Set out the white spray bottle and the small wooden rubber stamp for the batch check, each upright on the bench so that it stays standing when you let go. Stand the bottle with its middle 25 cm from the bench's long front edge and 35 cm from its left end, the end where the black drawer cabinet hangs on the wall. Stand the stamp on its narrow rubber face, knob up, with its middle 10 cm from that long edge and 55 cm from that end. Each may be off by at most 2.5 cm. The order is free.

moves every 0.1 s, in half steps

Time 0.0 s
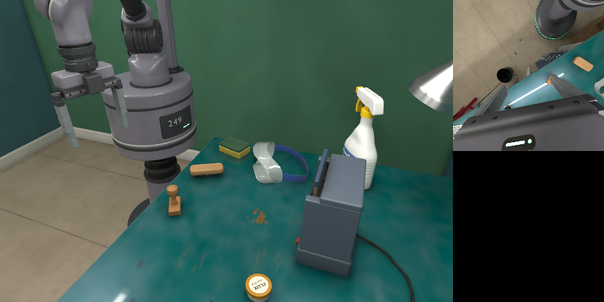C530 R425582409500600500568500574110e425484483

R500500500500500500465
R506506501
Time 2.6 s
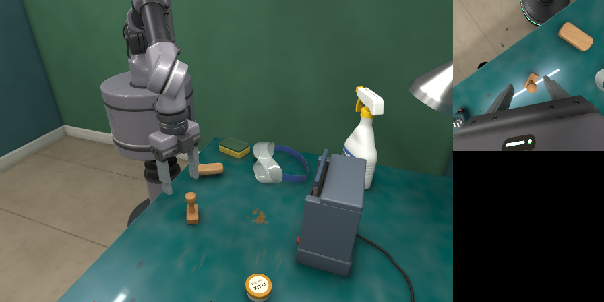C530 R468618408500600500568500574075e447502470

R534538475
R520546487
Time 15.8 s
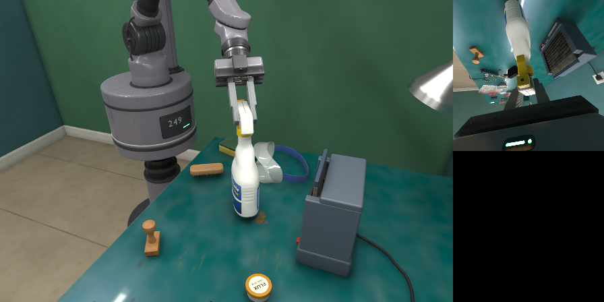C530 R507576408508564424600499510027e460480502

R497516502
R498520501
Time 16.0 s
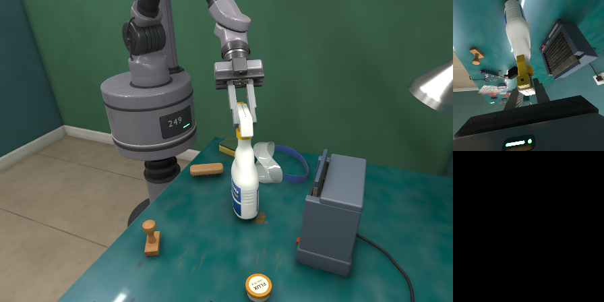C530 R507578408508564424600500510027e460481502

R500518503
R498514504
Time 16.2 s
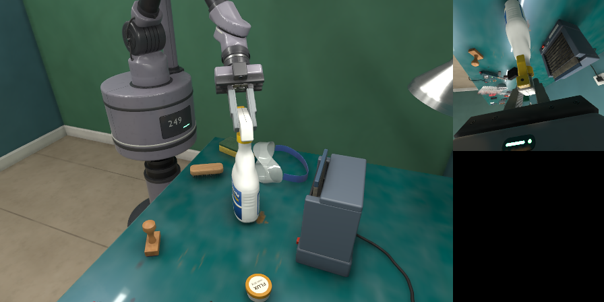C530 R507581408508565424600500510027e461482501

hold
R498500501
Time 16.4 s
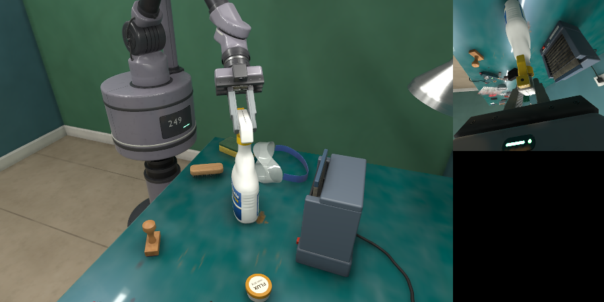C530 R507582408508564424600500510027e462482500

hold
hold
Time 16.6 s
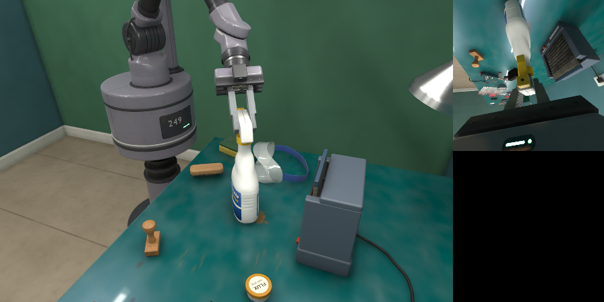C530 R507582408508564424600500510027e462482500

R500502500500500500540
R500502500500500500540
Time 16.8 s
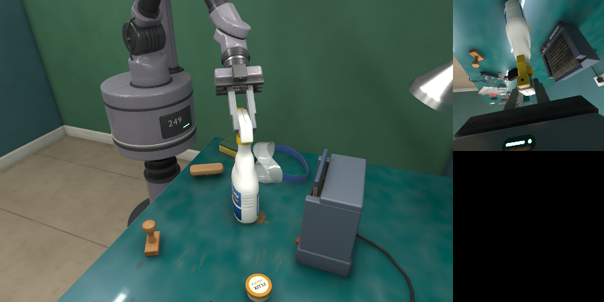C530 R507582408508564424600500510027e462482500

R500502500500500500540
R499502498500500500540
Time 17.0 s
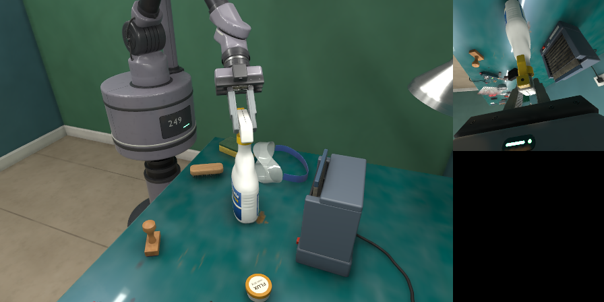C530 R507582408508564424600500510039e462482501

R499502498500500500540
R500502500500500500525
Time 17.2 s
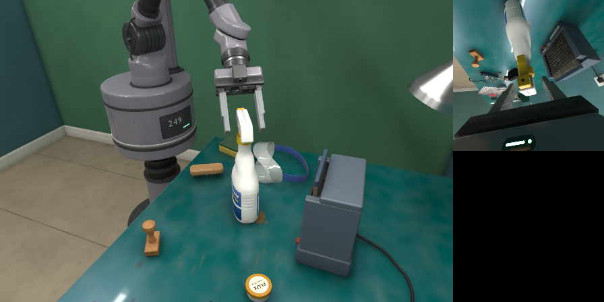C530 R507582408508564424600500510067e462482500

hold
hold
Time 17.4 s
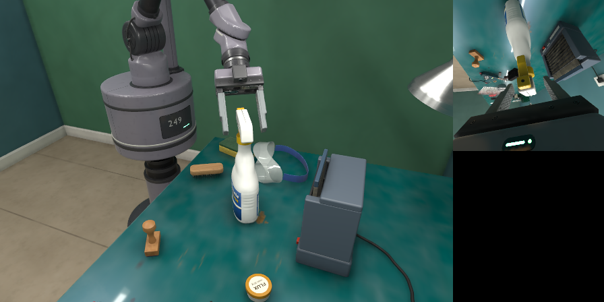C530 R507582408508564424600500510075e462482500

R500494503
R499486506
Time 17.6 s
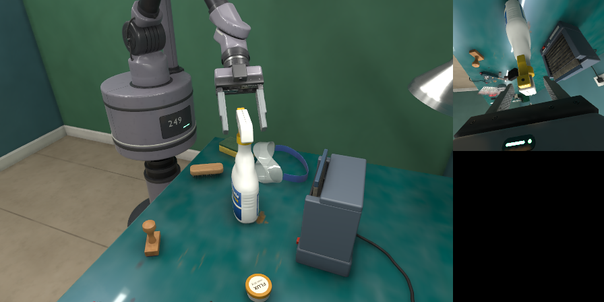C530 R507581408508564424600500510075e462482501

R498470514
R497450522
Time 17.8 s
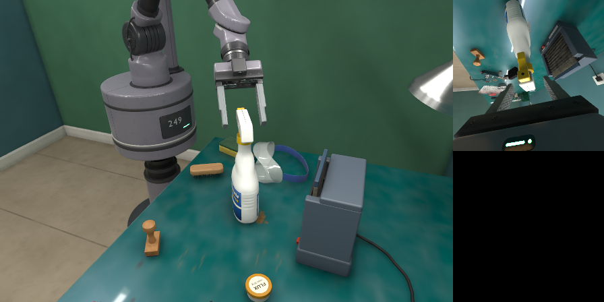C530 R507577410508564424600500510075e460480503

R497436528
R496434531
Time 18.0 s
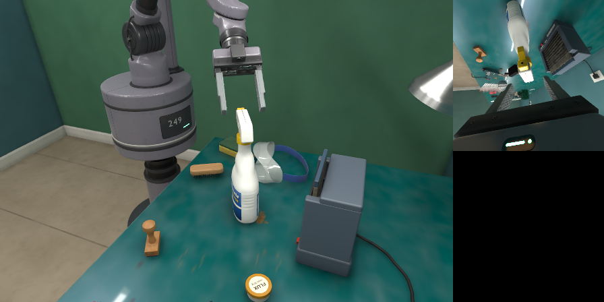C530 R506570413508564424599499510075e457477507

R497446525
R499464518
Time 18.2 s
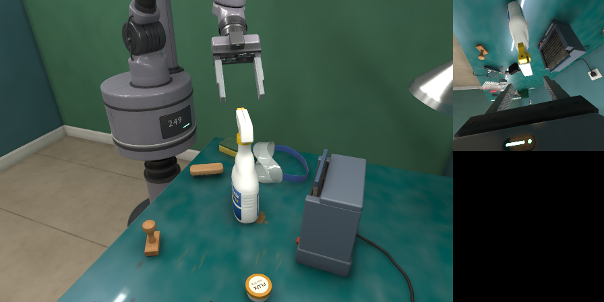C530 R506564416508564424599500510075e454474511

R500482510
R500492503
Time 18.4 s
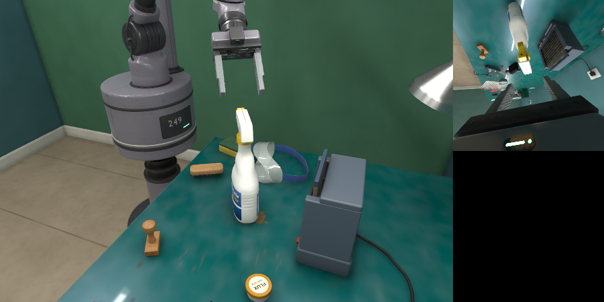C530 R506563417508564424599500510075e452473513

hold
hold
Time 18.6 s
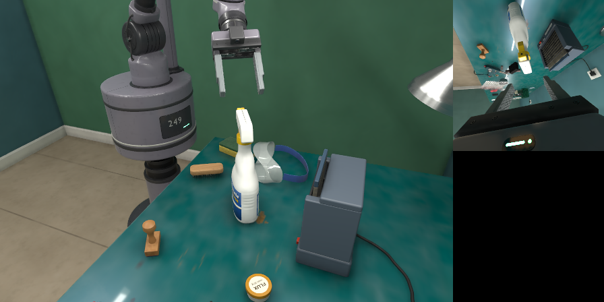C530 R506563417508564424600500510075e452473513

hold
hold
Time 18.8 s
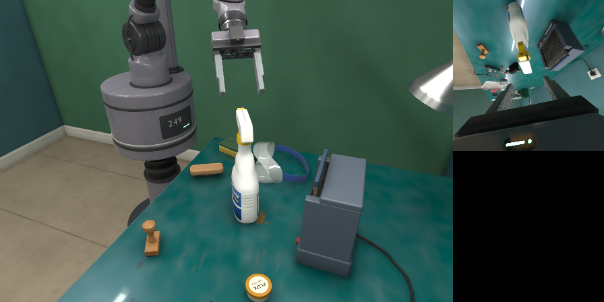C530 R506563417508564424600500510075e452473513

hold
hold
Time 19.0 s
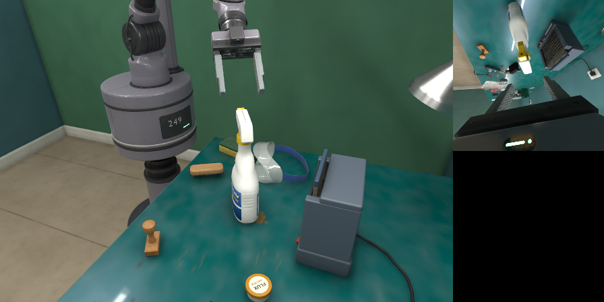C530 R506563417508564424600500510075e452473513

hold
hold
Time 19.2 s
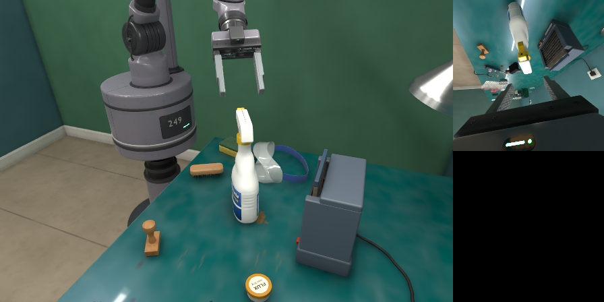C530 R506563417508564424600500510075e452473513

done
